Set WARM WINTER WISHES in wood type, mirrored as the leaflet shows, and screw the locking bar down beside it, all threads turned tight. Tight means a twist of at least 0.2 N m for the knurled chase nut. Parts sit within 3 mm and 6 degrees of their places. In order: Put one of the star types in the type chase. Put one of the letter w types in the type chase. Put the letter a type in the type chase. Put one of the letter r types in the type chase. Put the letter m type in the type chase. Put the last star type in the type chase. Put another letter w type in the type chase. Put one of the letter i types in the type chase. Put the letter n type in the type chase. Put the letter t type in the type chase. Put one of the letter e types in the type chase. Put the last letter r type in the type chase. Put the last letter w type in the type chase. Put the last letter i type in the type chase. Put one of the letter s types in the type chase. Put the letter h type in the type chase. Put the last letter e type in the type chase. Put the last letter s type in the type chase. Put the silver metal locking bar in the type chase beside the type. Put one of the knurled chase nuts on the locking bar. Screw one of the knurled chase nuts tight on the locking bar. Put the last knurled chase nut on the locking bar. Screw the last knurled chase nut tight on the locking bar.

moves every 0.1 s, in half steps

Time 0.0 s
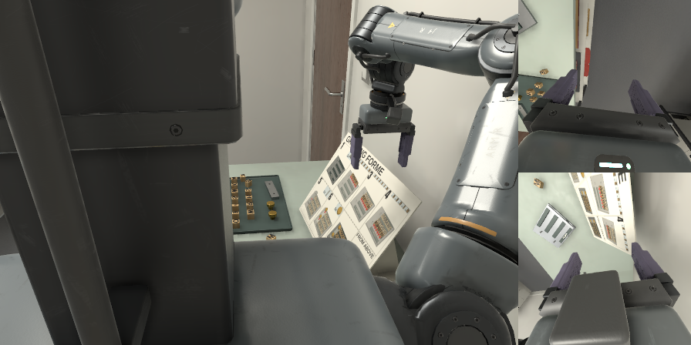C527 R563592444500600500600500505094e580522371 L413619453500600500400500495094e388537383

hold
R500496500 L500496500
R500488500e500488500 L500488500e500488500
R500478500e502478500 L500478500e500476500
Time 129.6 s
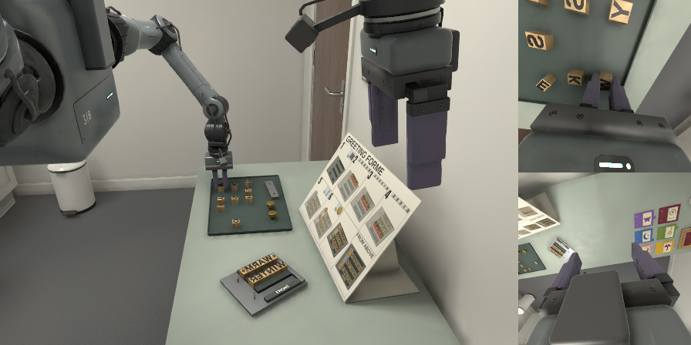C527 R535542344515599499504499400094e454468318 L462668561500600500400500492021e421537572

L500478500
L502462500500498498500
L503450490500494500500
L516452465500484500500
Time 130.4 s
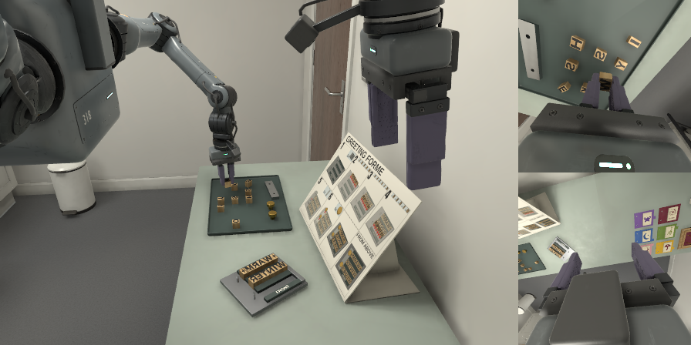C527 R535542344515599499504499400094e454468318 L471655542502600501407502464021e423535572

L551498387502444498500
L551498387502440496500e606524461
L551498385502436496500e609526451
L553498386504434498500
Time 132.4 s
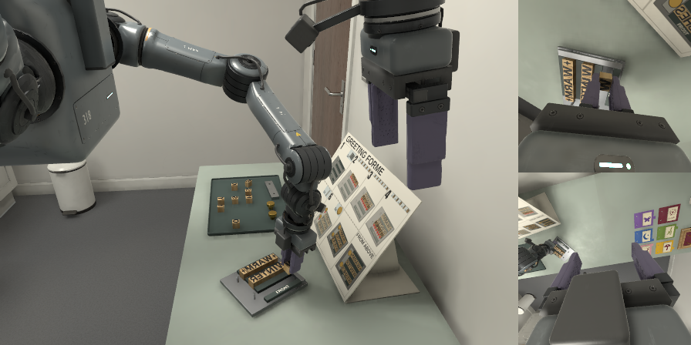C527 R535542344515599499504499400094e454468318 L515658440492599512557514419021e490552486

L500506500
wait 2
L500500500
hold
L500502500
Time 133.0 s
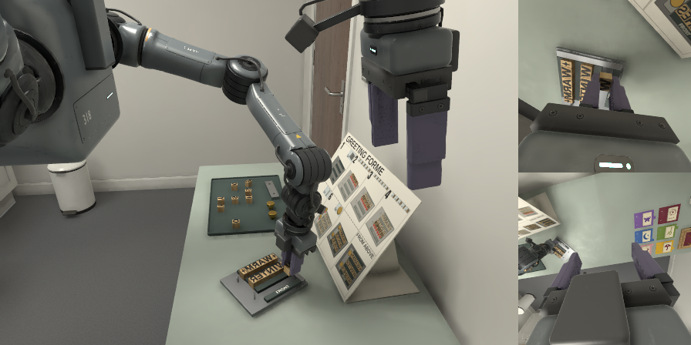C527 R535542344515599499504499400094e454468318 L515659440492599512557514419021e490553486

L500510500
L500518500
L500520500
L502518500
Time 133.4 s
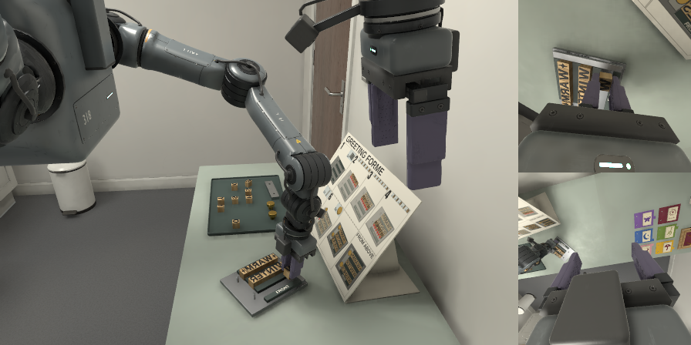C527 R535542344515599499504499400094e454468318 L515663440492599512557514419021e489555485

L504512498
L502506496498500498500
L502506500494500494500
L500508502487500491500
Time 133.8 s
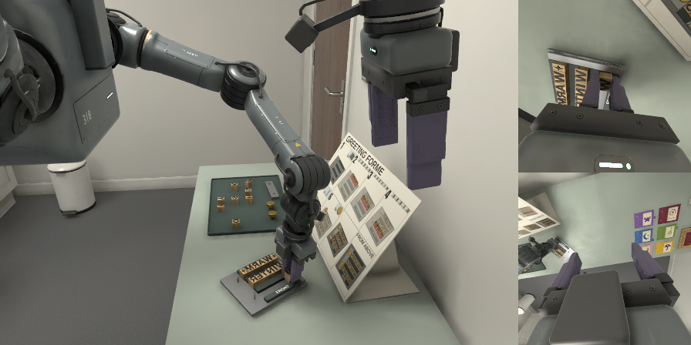C527 R535542344515599499504499400094e454468318 L516665440494599509557511419021e489556486

L500510502485500489500
L500508504485500491500
L500504502
hold
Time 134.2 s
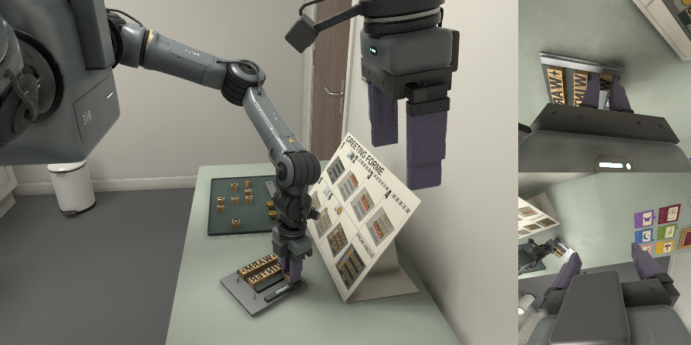C527 R535542344515599500504499400094e454468318 L516666440500600500558500418021e488557496

hold
L500500500500500500510
L500500500500500500507
hold
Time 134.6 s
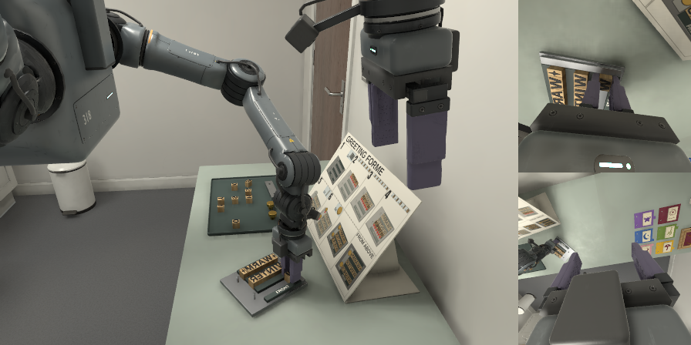C527 R535542344515599499504499400094e454468318 L516666440500600500558500418022e488557496

hold
hold
hold
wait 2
L500492500
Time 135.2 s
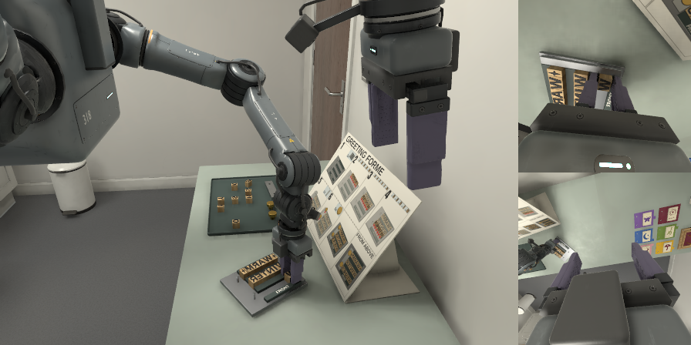C527 R535542344515599499504499400094e454468318 L515666440500600500558500418028e488557495

L500482502500500500506
L497468510500506500500
L487460523500516500500
L473466548500528500500
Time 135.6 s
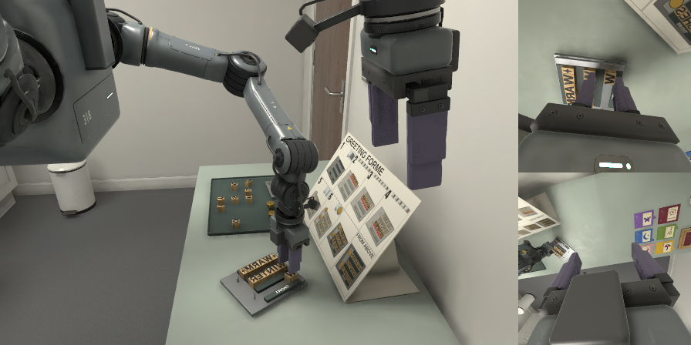C527 R535542344515599500504499400094e454468318 L514659444500600500550500414034e489552500

L457478573500540500500
L446488592500554500500e486464589
L440496602500566500500e478462594
L439498604500572502500e472464590
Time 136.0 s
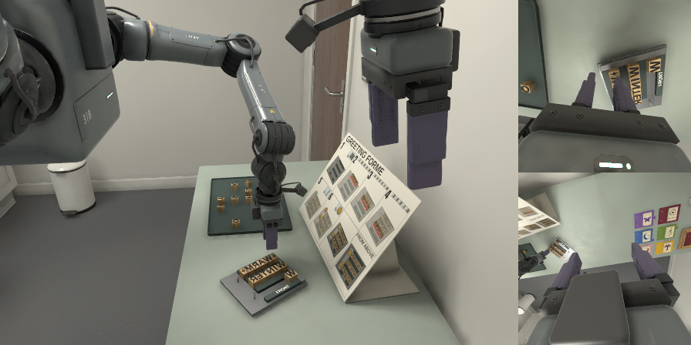C527 R535542344515599500504499400094e454468318 L501657465501600500508500400034e486545520

L439500604500576502500
L441500604500580500500e450478593
L439500604500584500500e430498601
L437500604500584502500e414504604
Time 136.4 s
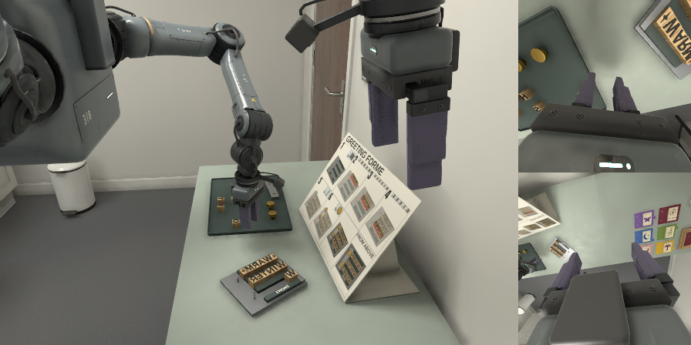C527 R535542344515599500504499400094e454468318 L488656488500600500448500414034e474540541

L439500604500582500500e406500594
L440500602500578500500e395498589
L440502600500574500500e385502580
L446502594500566500500e392496563
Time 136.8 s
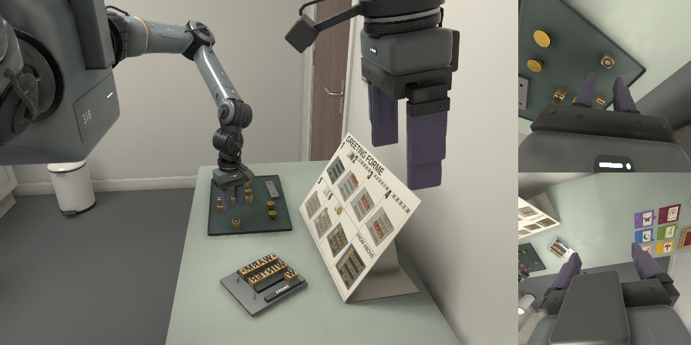C527 R535542344515599500504499400094e454468318 L476656508500600500413500451034e451540561

L451504585502554500500
L460508571500542500500
L468512556500534500500e435498522
L477518542500524500500
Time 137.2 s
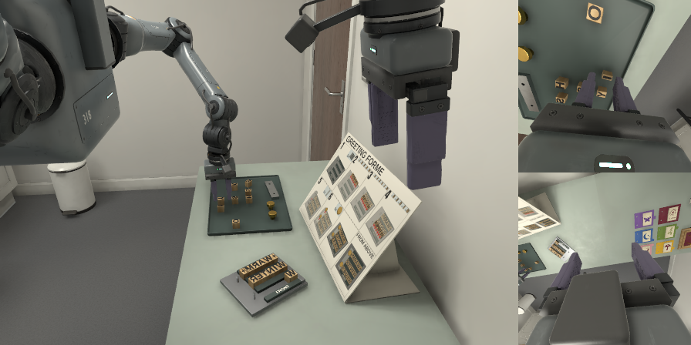C527 R535542344515599500504499400094e454468318 L466658525500600500401500486034e433538570

L484522527500516500500
L493520514500510500500
L496518504
L500512498500502500500
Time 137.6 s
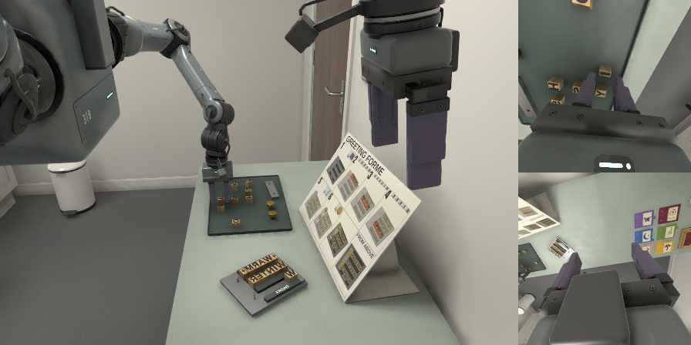C527 R535542344515599499504499400094e454468318 L464663528500600500400500492034e431539570

L500506500
hold
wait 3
L502500500
hold
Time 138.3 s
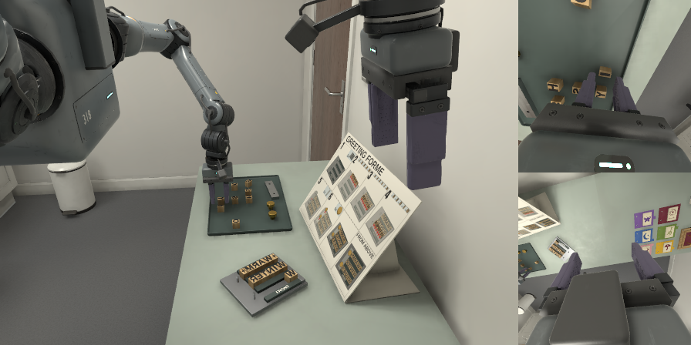C527 R535542344515599499504499400094e454468318 L464663528500600500400500493034e431540570

L502500500
hold
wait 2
L500506500
L500512500500502500500
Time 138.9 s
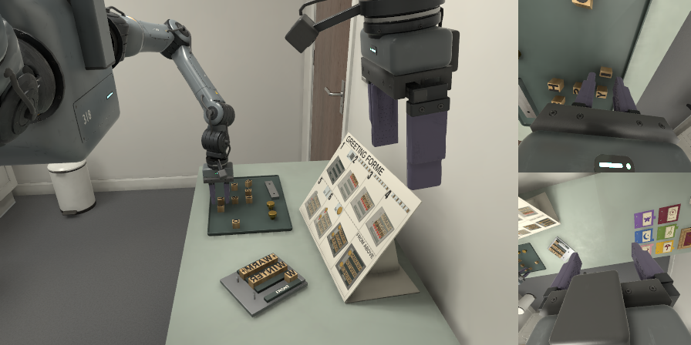C527 R535542344515599499504499400094e454468318 L464664528500600500400500493034e432540570

L500518500
L500520500500500500481
L500516500
L502510500
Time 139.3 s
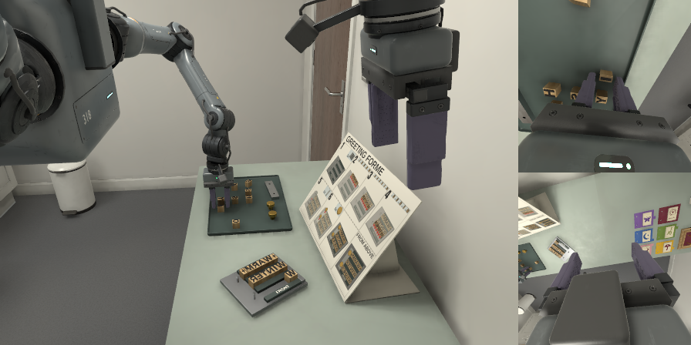C527 R535542344515599499504499400094e454468318 L464667528500600500400500493034e434542569

hold
hold
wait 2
L498500500500500500491
hold
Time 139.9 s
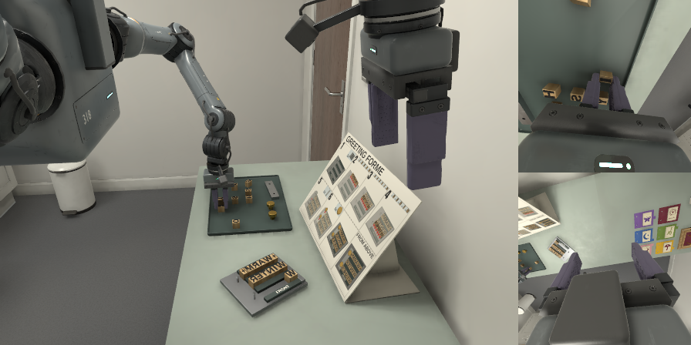C527 R535542344515599499504499400094e454468318 L465668528500600500400500493021e434542569

L500500500
hold
L500498500
L500490500
L500480500
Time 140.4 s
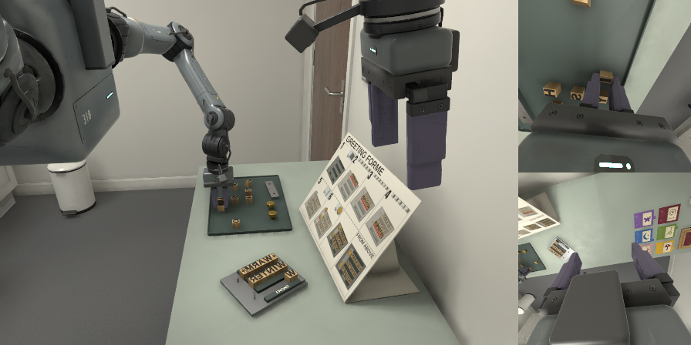C527 R535542344515599499504499400094e454468318 L464667528500600500400500493021e433542569

L502462498500496500500
L505448492500492500500
L516452467500480500500
L530464438502466498500
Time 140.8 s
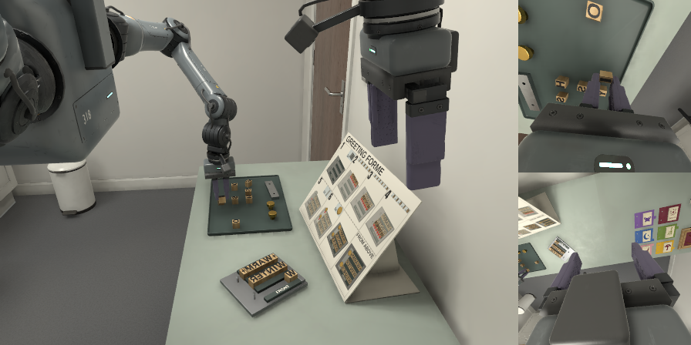C527 R535542344515599500504499400094e454468318 L467657523501600500402501482021e431539570

L544480411502452498500
L553490394502440496500e607526451
L555494388502430496500e616530432
L555496388502422496500
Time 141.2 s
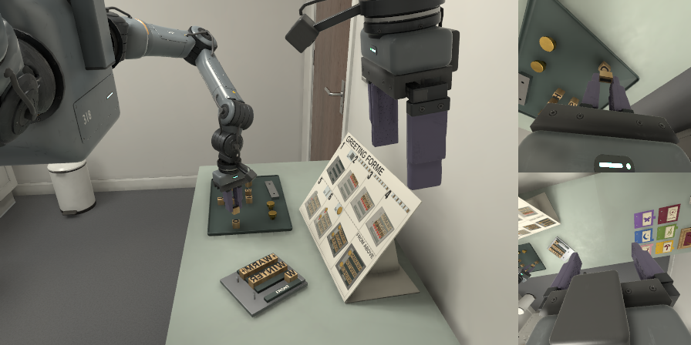C527 R535542344515599499504499400094e454468318 L479654500503600502421504438021e453544560

L555498386504418496500
L555496386506416498500
L555496388506414498500
L555496388504414498500e586506374
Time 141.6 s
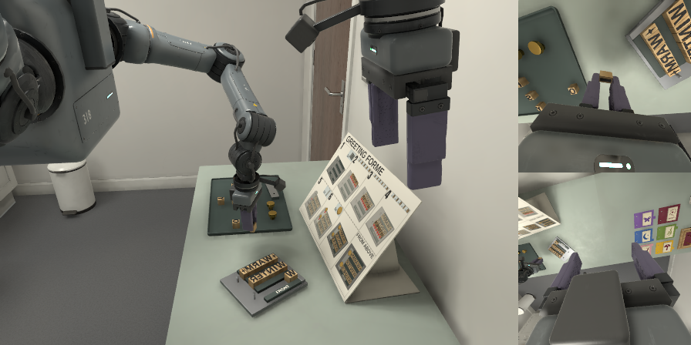C527 R535542344515599499504499400094e454468318 L491654475502600508475508404021e474553537

L551498387504416498500e585476362
L555496388506420500500e569472361
L549496395504430502500e548480371
L544498403504440500500e527494388
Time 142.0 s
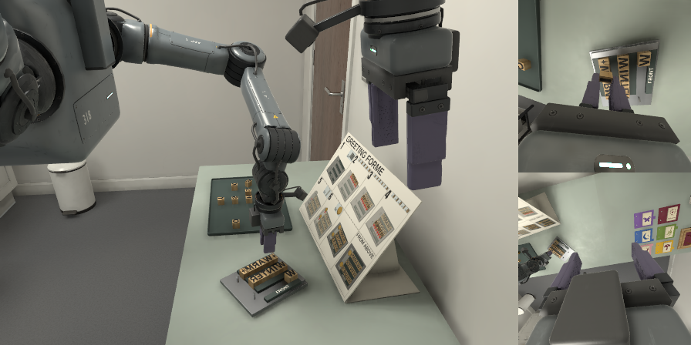C527 R535542344515599499504499400094e454468318 L503653450496599512531512406021e489548507

L539502417504452500500
L530510432502464500500
L521518453500474500500
L516522467500482500500
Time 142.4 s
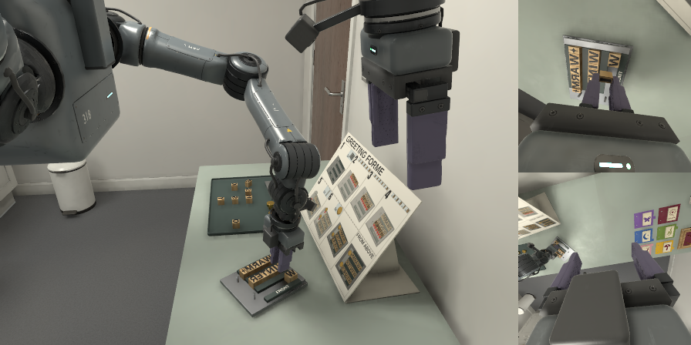C527 R535542344515599499504499400094e454468318 L509656437492599512554514417021e490551489

L509520483500490500500
L504518494500496500500
L502512500
L500506498
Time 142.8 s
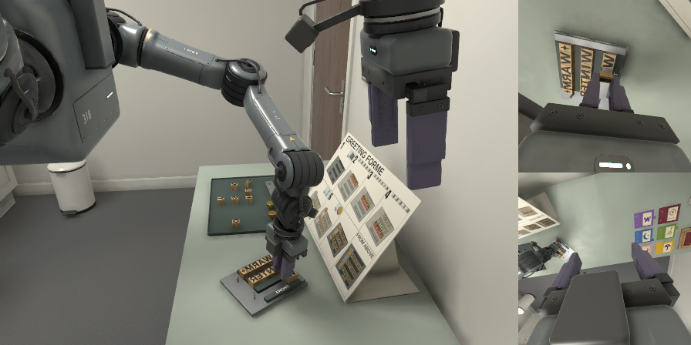C527 R535542344515599499504499400094e454468318 L510659435492599511557514419021e489554485

L500504500
L500502502500498500500
hold
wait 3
L498500500
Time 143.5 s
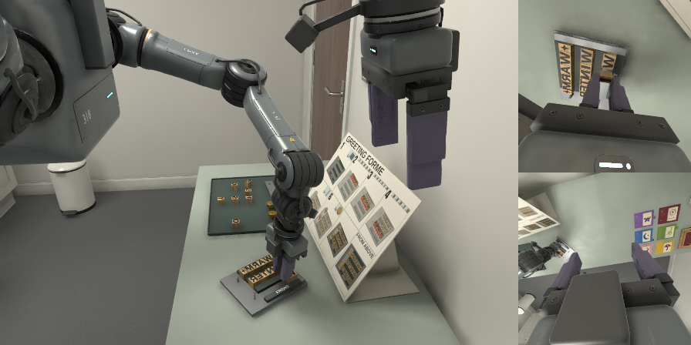C527 R535542344515599499504499400094e454468318 L510659435492599511558514419021e489554485

hold
hold
hold
L500510500
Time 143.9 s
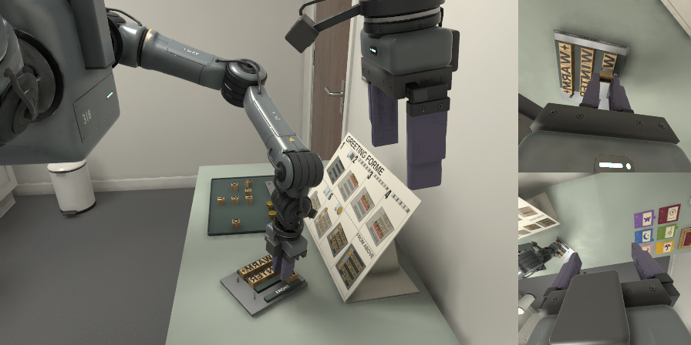C527 R535542344515599499504499400094e454468318 L509660435492599511558514419021e489555485

L500518500
L500520500
L502518500
L502512498
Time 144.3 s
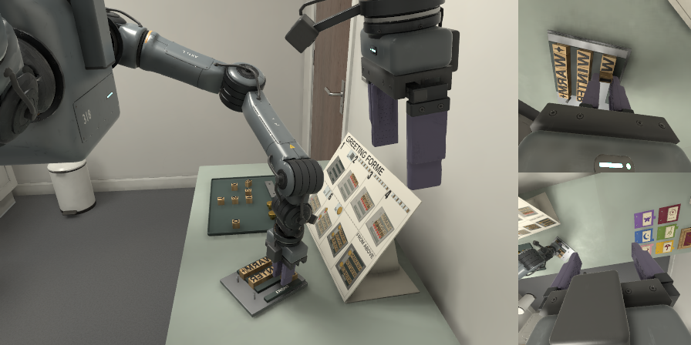C527 R535542344515599499504499400094e454468318 L509663435492599511558514419021e488557484

L502506496500500498500
L502506498494500494500
L500508502485502491500
L500510502483500489500
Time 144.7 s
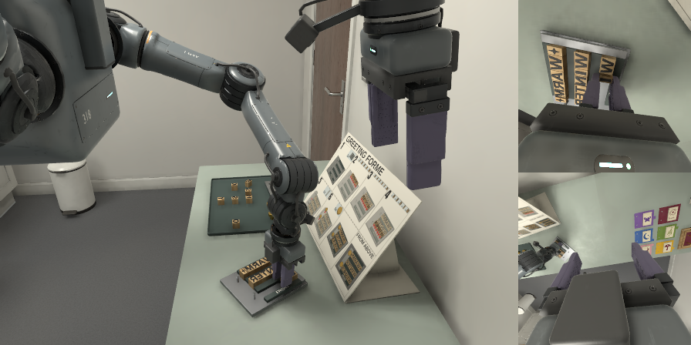C527 R535542344515599500504499400094e454468318 L510665436497600505558506418021e488558489

L500508502487500491500
L500504502494500494500
L502502502498500498500
hold
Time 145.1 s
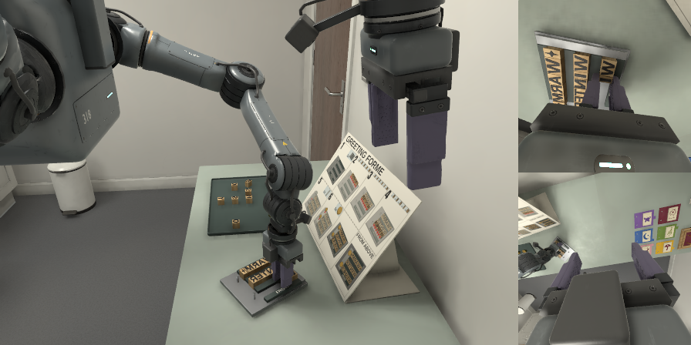C527 R535542344515599499504499400094e454468318 L510666436500600500558500418021e488558494

L500500500
L500500500500500500510
L500500500500500500507
hold
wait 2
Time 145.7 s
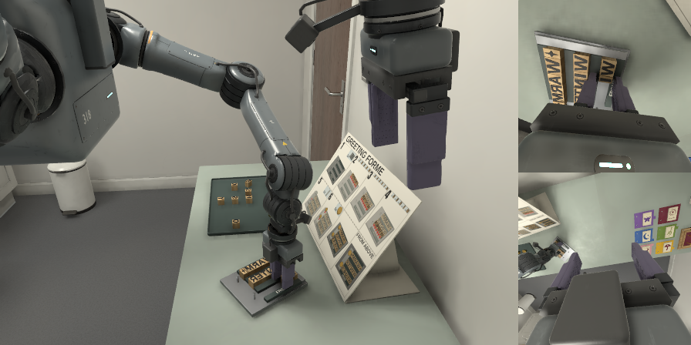C527 R535542344515599499504499400094e454468318 L510666436500600500558500418028e488558494

hold
hold
hold
L500492500
L498480502500502500506
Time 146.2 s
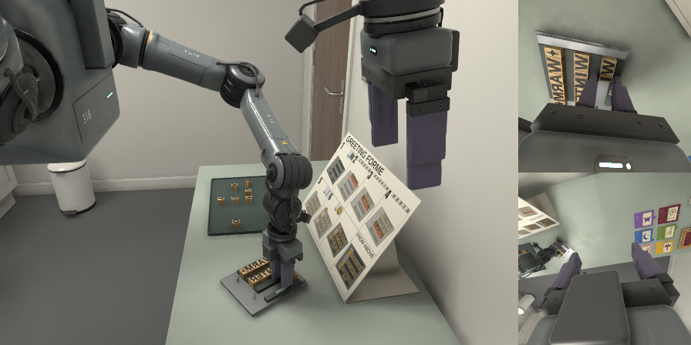C527 R535542344515599499504499400094e454468318 L510665436500600500558500418028e488558495

L497466512500508500500
L492458529500516500500
L482466561500528500500
L470480590500542500500e495462584
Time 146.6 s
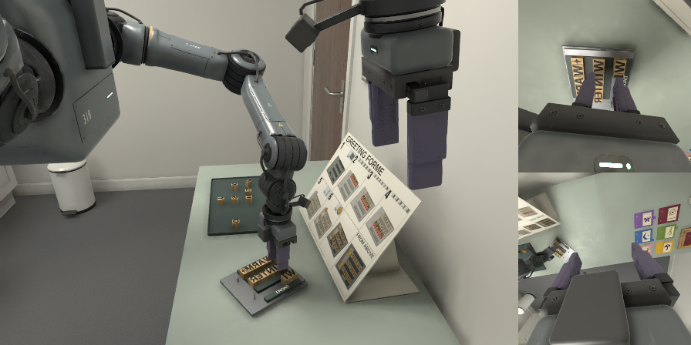C527 R535542344515599500504499400094e454468318 L507657446501600500543500410034e489552504

L463490609500556502500
L461496617500564502500
L462500621500570500500
L460500621500576500500
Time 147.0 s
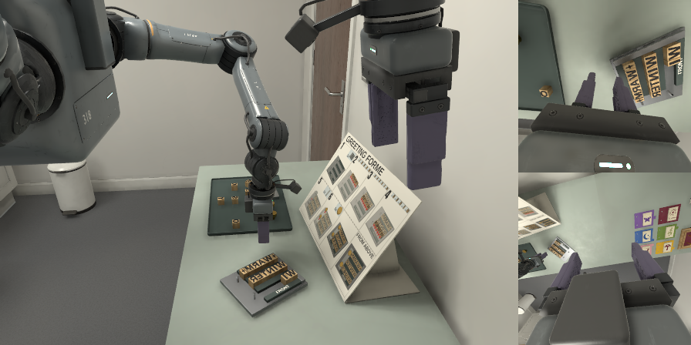C527 R535542344515599500504499400094e454468318 L498656472501600500493500400034e483544527

L460500619500578502500
L462500619500580502500e432482599
L462500619500580500500e414498600
L458502621500580500500e402498596
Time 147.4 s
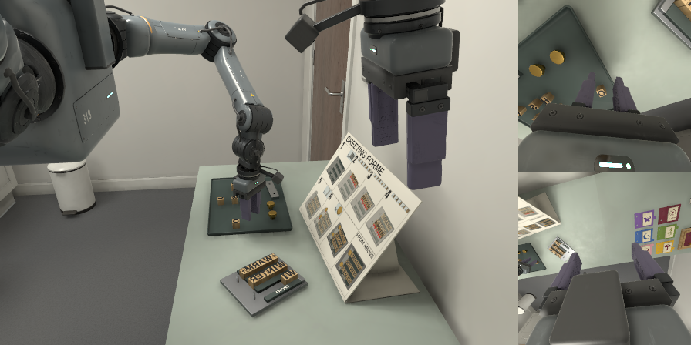C527 R535542344515599500504499400094e454468318 L489656499500600500437500422034e468539549

L462500619500578500500e399496583
L462500619500574500500e396494571
L463502613500566500500e405486556
L466502602500558500500e411492544
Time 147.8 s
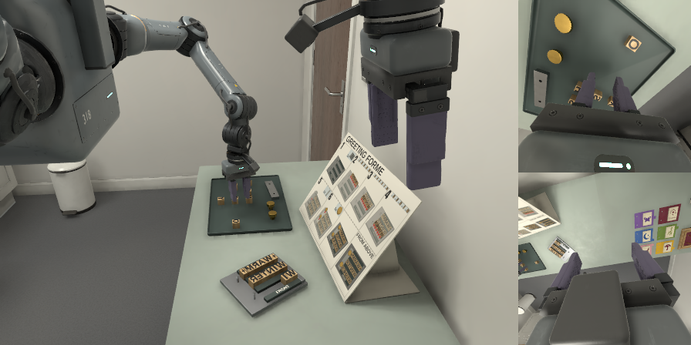C527 R535542344515599500504499400094e454468318 L480656524500600500406500465034e446537565

L473506586500546500500
L477512572502534500500
L483518551502526500500
L488522535500518500500
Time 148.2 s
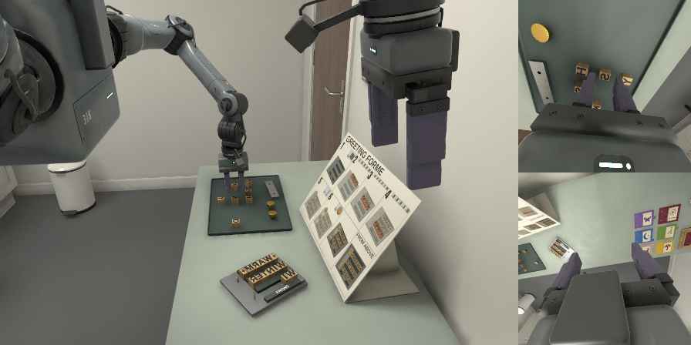C527 R535542344515599500504499400094e454468318 L476659538500600500401500488034e434537570

L495522518500510500500
L498518506500504500500
L500512500500502500500
L500506500
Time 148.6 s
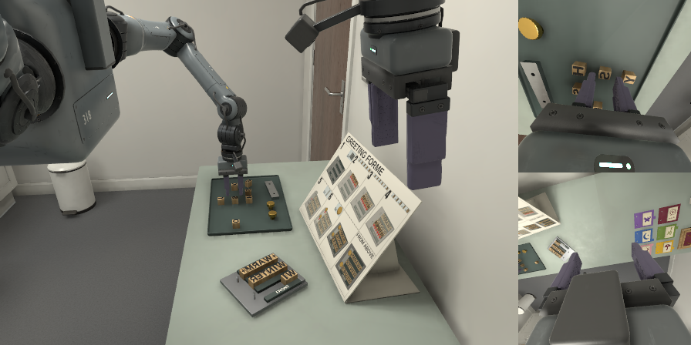C527 R535542344515599499504499400094e454468318 L475663540500600500400500493034e434538569

hold
L500502500
hold
L500500500
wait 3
L502498500
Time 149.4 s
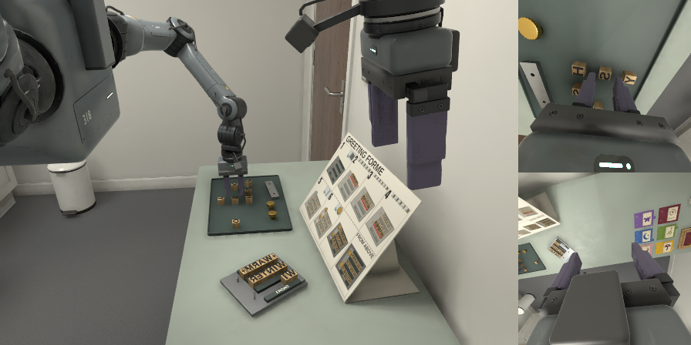C527 R535542344515599499504499400094e454468318 L475663540500600500400500493034e434538569

hold
hold
hold
L500508502500502500500
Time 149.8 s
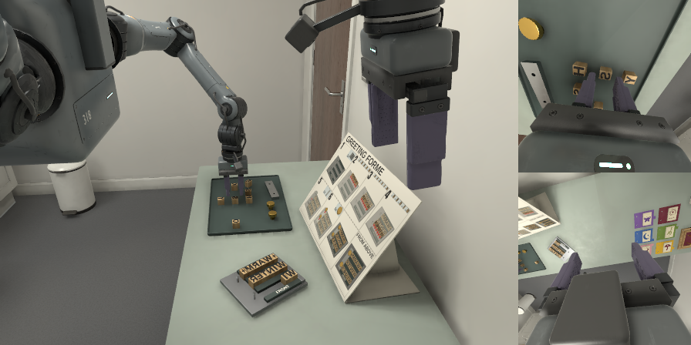C527 R535542344515599499504499400094e454468318 L476663540500600500400500493034e434538569

L502514502500504500500
L502518500
L500520500500500500481
L500516500
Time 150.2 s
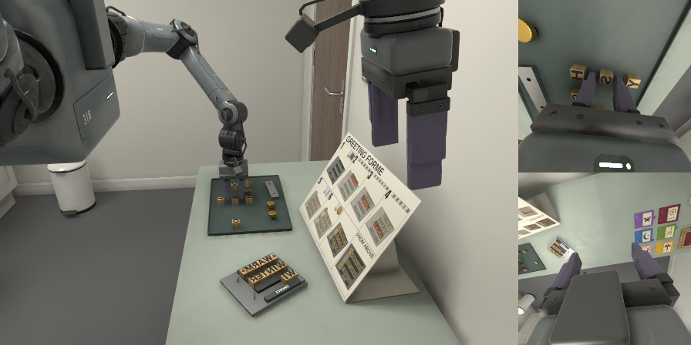C527 R535542344515599499504499400094e454468318 L476667540500600500400500494034e436540568

L500510502
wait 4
L500500500500500500491
hold
hold
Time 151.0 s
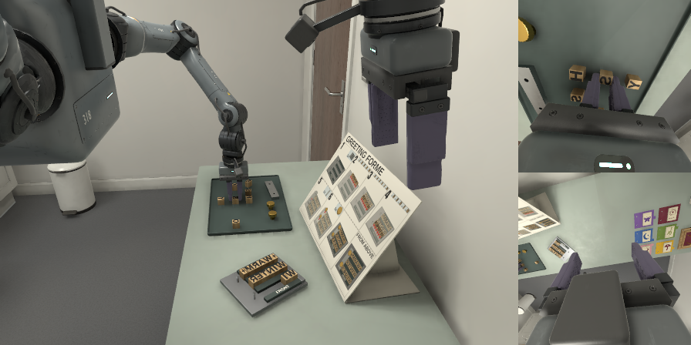C527 R535542344515599499504499400094e454468318 L476668541500600500400500494021e437540568

L500492500
L500482500
L502464498500498500500
L502450494500494500500
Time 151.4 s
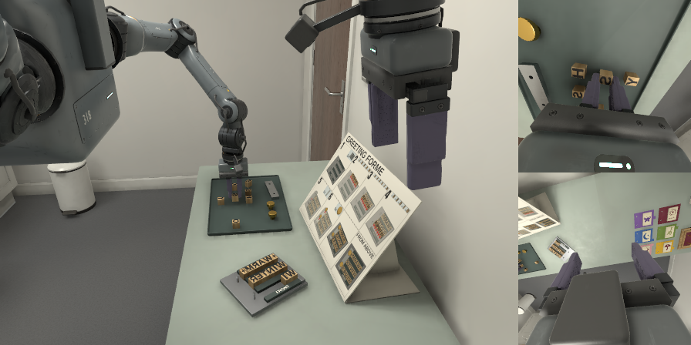C527 R535542344515599499504499400094e454468318 L476664540500600500400500494021e435539569

L508452469500484500500
L518462441500472498500
L528476412502460498500
L533488394502448498500e580514467
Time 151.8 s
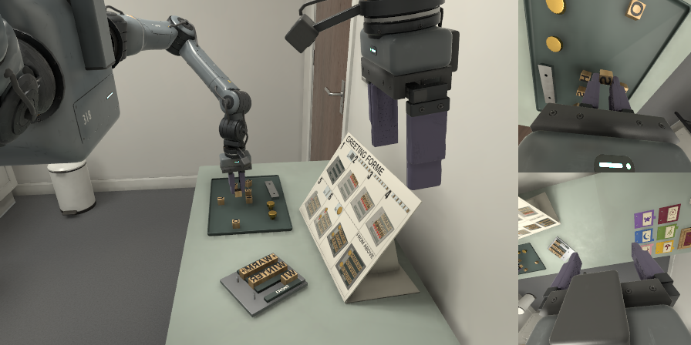C527 R535542344515599499504499400094e454468318 L480655528502600501404502473021e438538568

L535496384502438496500e593520454
L535496384502432496500e593528444
L533498384502428496500e592532434
L535498384502426496500e593534418
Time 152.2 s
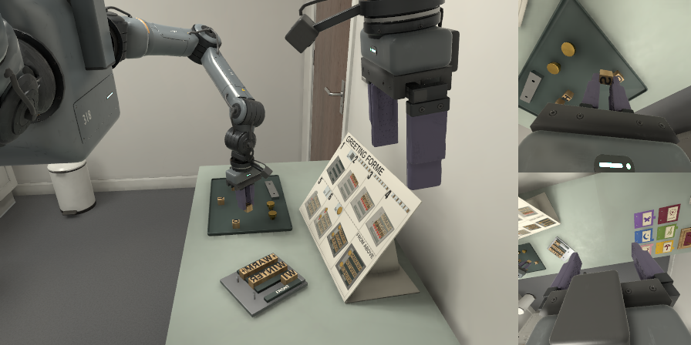C527 R535542344515599499504499400094e454468318 L487654502504600504429505430021e459543556

L535496384504424498500
L535496386504422498500
L533498386506422498500
L533496384506424500500e576508375
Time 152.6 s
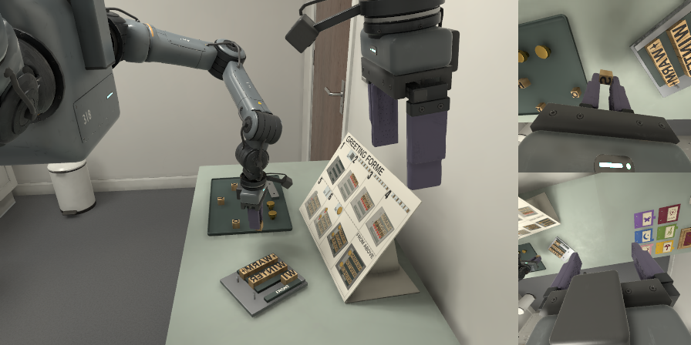C527 R535542344515599499504499400094e454468318 L495653476502600509480509402021e477551533

L533496384504428500500e572482369
L533496388504432500500e558476368
L529498392504438500500e536490381
L526500402504448500500e521498392
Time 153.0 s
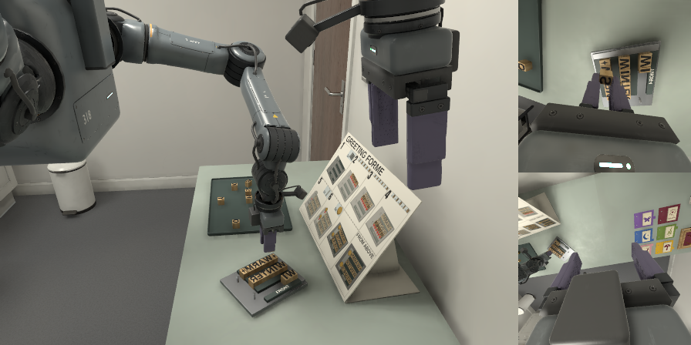C527 R535542344515599499504499400094e454468318 L502653451496599512531512406021e490548505

L523504418502460502500e512498407
L520510435500470500500
L513518453500478500500
L508522467500484500500
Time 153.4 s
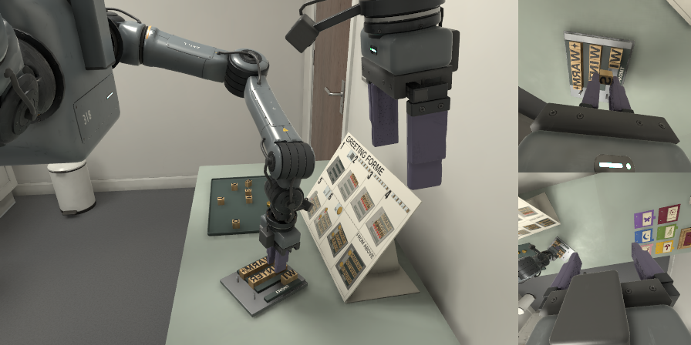C527 R535542344515599499504499400094e454468318 L506655436492599512553514417021e491550488

L505520482500490500500
L502516494
L500512500
L500506502
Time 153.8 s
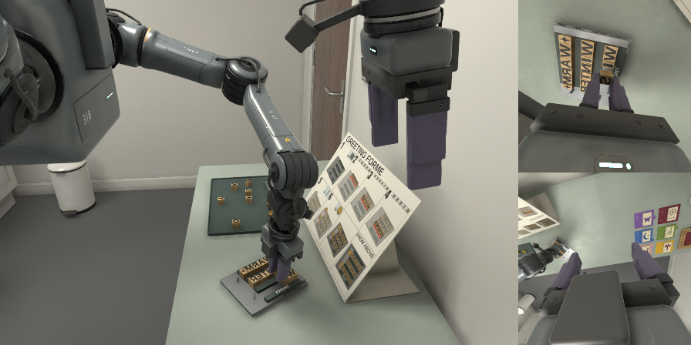C527 R535542344515599499504499400094e454468318 L507659434492599511557514419021e490553484

L500502500
hold
L500500500
hold
L500502500
L500510500500498500500
